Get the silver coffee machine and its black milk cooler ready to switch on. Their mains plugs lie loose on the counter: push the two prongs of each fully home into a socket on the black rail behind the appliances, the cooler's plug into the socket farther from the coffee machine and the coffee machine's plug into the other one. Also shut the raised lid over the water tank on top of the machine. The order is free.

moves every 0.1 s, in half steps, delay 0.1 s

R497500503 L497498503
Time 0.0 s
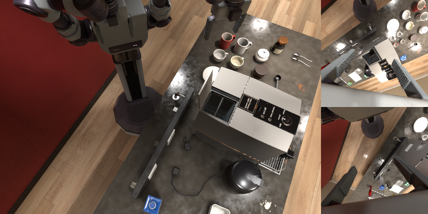C566 R461657394500600500596500529104e401615399 L558650392500600500596500529104e505615430

R492498503504502499500 L506492497503498491500
R482494505511508494500 L518482487505496480500
R472490503520512488500 L533464468511494460500
R462488502525516485500 L543446450516492440500
R458488501529518484500 L549426436520492422500
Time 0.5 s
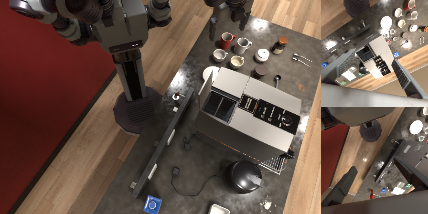C566 R458655395505600508597494523104e397616397 L564645388516599505593483531104e504617425

R459486502529518484500 L551414430523490413500
R463484503529516484500 L550406431524490409500
R470484508528516483500 L547404434526488408500
R475484506528516483500 L537404439528490408500e506582425
R477484506527516484500 L526406439530492409500e510582432
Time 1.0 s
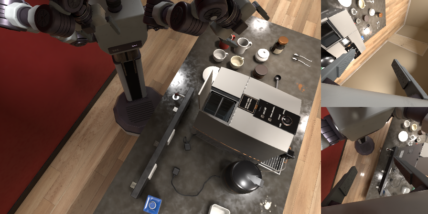C566 R449652394521593530597477506104e381622391 L575625372574562526556422528104e501633404

R480486503524514487500 L513406438531492408500e515582439
R483492500517510488500 L499408435533494409500
R492494500510506493500 L488410435537494410500
L481414437540494413500
L474418441543490416500
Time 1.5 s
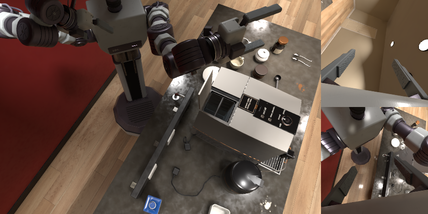C566 R444650393532585541594468493104e371628388 L575603355591489539487401503104e504652390

R504500507500500500500 L467424445545488416500
L458430448547484414500
L447438448547482414500
L441448449547478414500
L436460449545478416500
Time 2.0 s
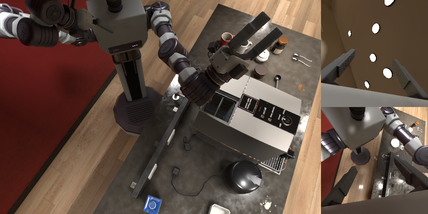C566 R445650394533585542594467493104e370628388 L567587342562428532435431470104e515667385

L437472453545478416500
L437484456545480416500
L439500457548482416500
L440516458550484417493
L444540460551486419500
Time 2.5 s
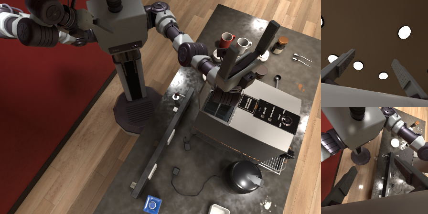C566 R445650394533585542594468493104e370628388 L550582327491400499419508442104e535673389

L447566460554486419490
L450596460557486421500
L451620461555484423495
L453646463557484421500
L456666468557486421495
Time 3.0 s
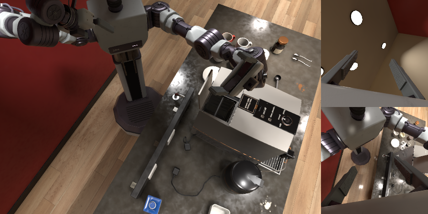C566 R445650394532585541594468493104e370628388 L539602315439434456453575454088e552670400

L463682475558488423500
L467692482558490426495
L472694489556490428500
L474696495553492428495
L479694502548496427500e477466498
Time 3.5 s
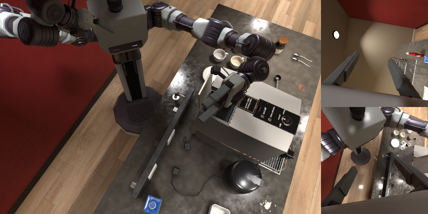C566 R445650394532585541594468493104e370628388 L533641308424497435505599491079e559665407

L485690507548500427495e467464491
L489692514547504426500e456468479
L496692521546508424495e442472468
L502692527544514423500e423480453
L509686534541520423497e409494442
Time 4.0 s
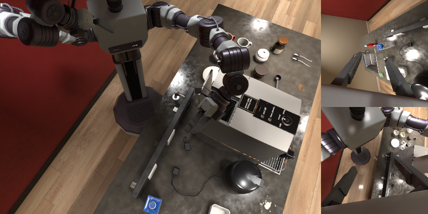C566 R445650394532585541594468493104e370628388 L530692310446568450564572527065e552658405

L510674538538526426500e397508434
L512660539536530432500e399526435
L512636537532532442500e406534442
Re501500499 L512612537528530451500e416538449
L510582530522524463500e432534461
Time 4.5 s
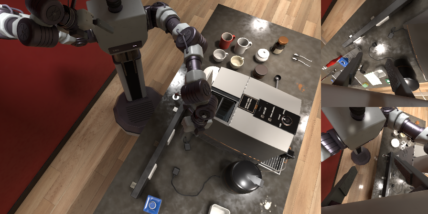C566 R445650394532585542594468493104e370628387 L533727316481596481594523524062e533660393

L506558525517518474500
L505534518510512484500
hold
hold
hold
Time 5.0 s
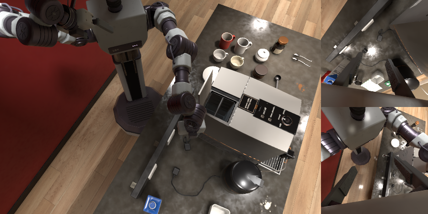C566 R445650394533585541594467493104e370628388 L534740320499600495599501511062e523665388

hold
hold
R501500504 L499500510
R502500507 L497500511
hold
hold
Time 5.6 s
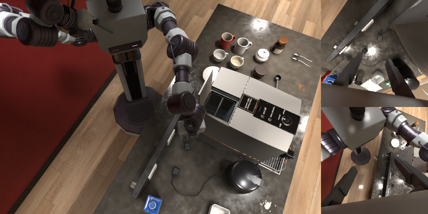C566 R445650394532585542594468493104e370627388 L534740320499600495599501511062e524664388

hold
hold
hold
R501502504 L502502507
R501510504e504514493 L502510507e491520494
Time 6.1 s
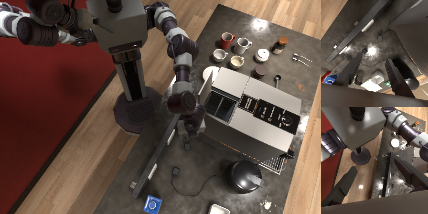C566 R445650394532585542594468493104e370627389 L534740320499600495599501512062e524664388

R503520506e504526493 L502522507e490532493
R501532504e503540491 L499534507e489544495
R500544503e504544496 L500542506e491550494
R500554503e506544500 L500554506e494556494
R501558504e507544501 L500556506e496558496
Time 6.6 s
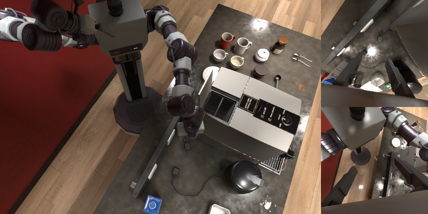C566 R445657394532585541594468493104e370633389 L534747321499600495599501512062e524670388

R503554506e507546498 L500554506e496558496
R503550506e506550494 L500548506e493554496
R500548506e504552493 L502548507e493554496
R500548503e503550494 L499546507e493554496
R500548503e503548494 L499548507e493556496
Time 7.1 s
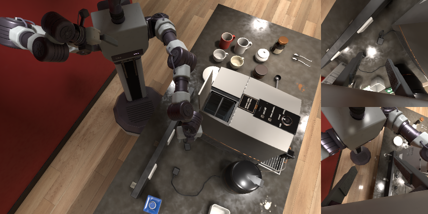C566 R445669394532585541594468493104e371643390 L534760321499600495599501512062e525682388

R501546504e504550493 L500546506e491554494
R501548504e504550493 L500546506e491554494
R501548504e503550494 L500546506e491554494
R501546504e501552493 L500546506e491552494
R500546506e503554491 L500546506e491554494
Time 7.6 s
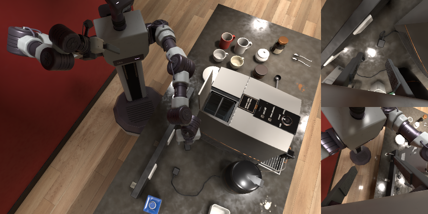C566 R445681394532585541594468493104e371654390 L534772321499600495599501512062e525694388

R500550503e504552493 L500548506e493554496
R500550503e503550494 L500548506e493556496
R501550504e503550494 L500550506e493556496
R501546504e503552491 L500546506e491554494
R501544504e503552491 L500546506e491552494
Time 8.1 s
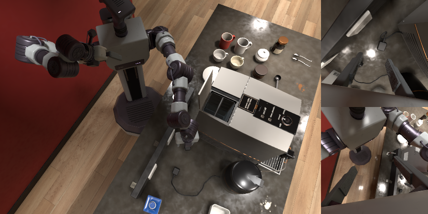C566 R445693394532585542594468493104e371666390 L534783321499600495599501512062e525705388

R500544503e501550493 L500544506e493552496
R500546503e501550493 L500544506e493552496
R500542503e500556489 L500540506e490550496
R501530504e498556484 L500530506e487544496
R501518504e500538486 L500518506
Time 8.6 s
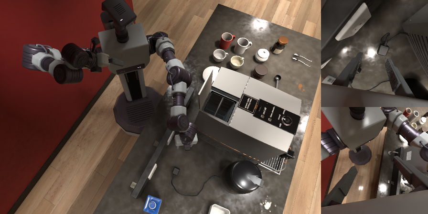C566 R445703394532585541594468493104e371678389 L534794321499600495599501512062e524716388

Re503516491
hold
L500500506
hold
hold
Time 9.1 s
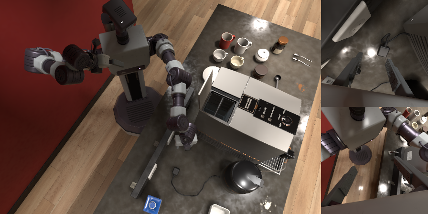C566 R445705395533585541594467493104e370682388 L534795321499600494599501512062e524719388

L517508511504502499500
L534520519508504500492
L540540522510504498500e493548482
L530554518508502500491
L516558512
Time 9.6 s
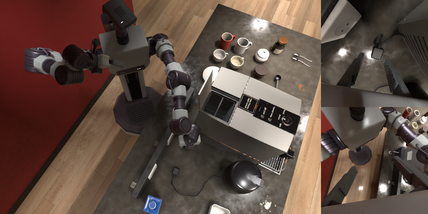C566 R445705394533585541594467493104e371682388 L540800323500600499600500510052e524723387

L507550507
L502540507
L499532507500500500478
hold
L500508506
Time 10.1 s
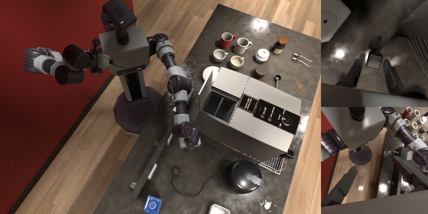C566 R445705394532585541594468493104e371682389 L541810324500600501600500509043e526730385

hold
hold
hold
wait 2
L499492504494506497500
L497482506490516490500
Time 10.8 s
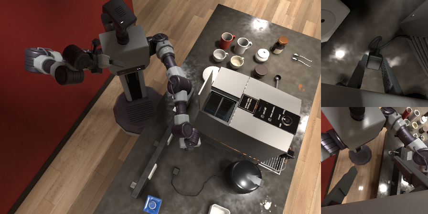C566 R445705394532585541594468493104e371682388 L541811324500600501600500509035e526731385

L492466509487534482500
L485458513488552472500
L482456516495568468500
L479462516504576465500
L479468516512578467500
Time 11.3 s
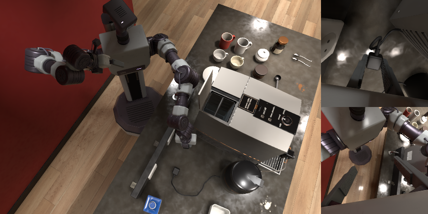C566 R445705395532585541594468493104e371682389 L539804325515598491596483479035e534719391

L478472514517582471500
L480476514522582477500
L479478516527582484500
L480478514530582490500e476494496
L482478513531582500500
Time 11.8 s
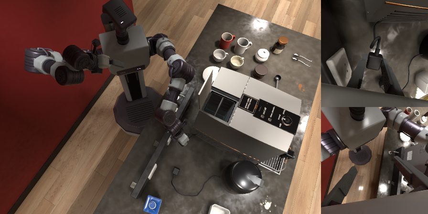C566 R445705394532585542594468493104e371682388 L535799328529595489562473426035e526710393

L486484514530580509500
L492486514529576519500e510504501
L496490516524574527500e521510501
L496492516522572532500e523522497
L499494513516566532500
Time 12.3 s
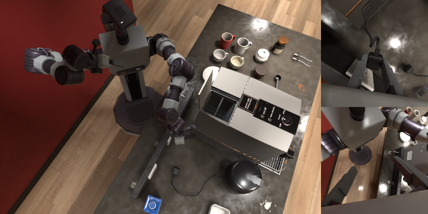C566 R445705394533585542594467493104e371682388 L531795330517598496503495400035e528709394

L500492511510558530500
L500492508507546524500e500520492
L500492508503532517500
L499496504502518510500
hold
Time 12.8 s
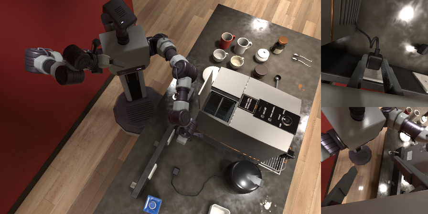C566 R445705394532585541594468493104e370682388 L531794332492600504455500411035e531713393

L499498504
L499496504
hold
L497490509499500499500
L495480517499500496500
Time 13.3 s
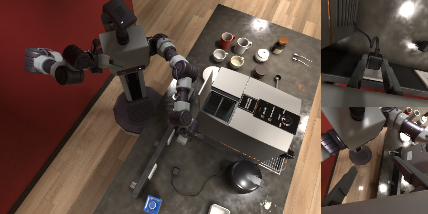C566 R445705394532585541594468493104e370682388 L531794333490599505452500412035e531713393

L489468526496500493500
L486460531496500493500
L482462533496502493500
L478474529
L476490522
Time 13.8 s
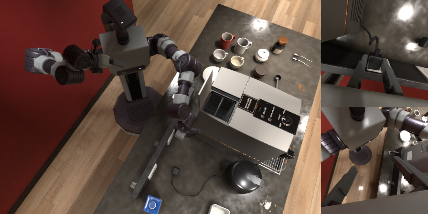C566 R445705394532585542594468493104e370682388 L529788338494600502453499412035e535706399

L482502510499500499500
L489506506499500496500
L497504503497500494500
L500502503496500493500
L500504503496500493500
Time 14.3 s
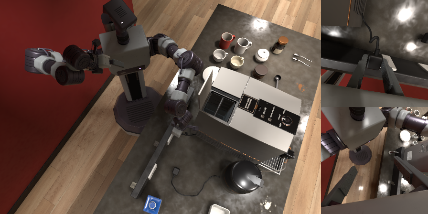C566 R445705394532585542594468493104e371682388 L526788340497600501453500412035e537705400

L501506501497500492500
L501508501497502492500
L501510501496502490500
L501510501496502490500
L501510501497500492500
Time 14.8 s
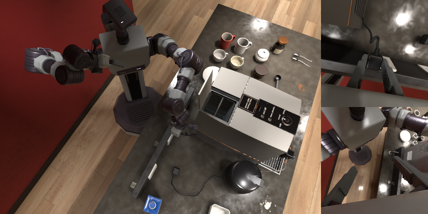C566 R445705395532585541594468493104e371682388 L526789340501600499453499412036e537704401

L501510501496500493500
L501510501496500493500
L501510501496502493500
L501512501497502492500
L501512501496502490500
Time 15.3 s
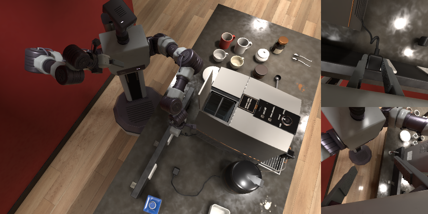C566 R445705395532585541594468493104e371682388 L527789339507600495453499412036e537704401

L501512501496500490500
L501512501
L501512501497500494500
L501512501497500494500
L504506501
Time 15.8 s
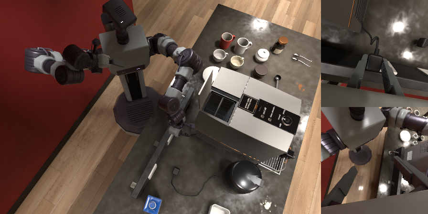C566 R445705395532585541594468493104e371683388 L527790339512599493453499412036e536703401

L508498497
L510494496501502501500
L507490496504502507500
L501488501506500511500
L500486503507500513500
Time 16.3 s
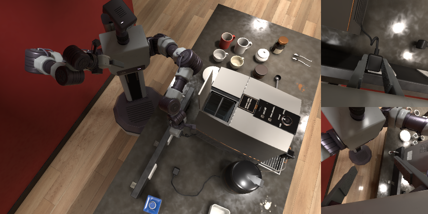C566 R445705394532585542594468493104e371683388 L529790338512599493452500412035e536703401

L500488503507500513500
L499492501507500513500
L497492500507500513500
L497490500507500513500
L497488500506500514500
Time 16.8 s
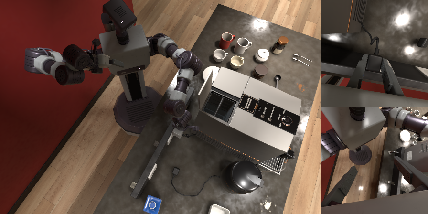C566 R445705394532585541594468493104e371682388 L529788338501600499453500412035e535705400

L499490501504500510500
L499492501502502507500
hold
hold
L499498504500500500500
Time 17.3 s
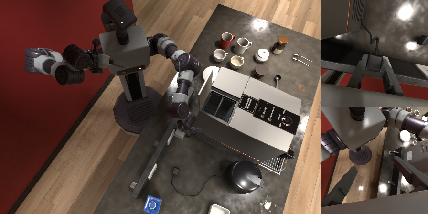C566 R445705394532585541594468493104e371682388 L529786337494600503452499412035e534706398

hold
L499496504
L490486507
L480476512
L471478516
L471490516
L482506513
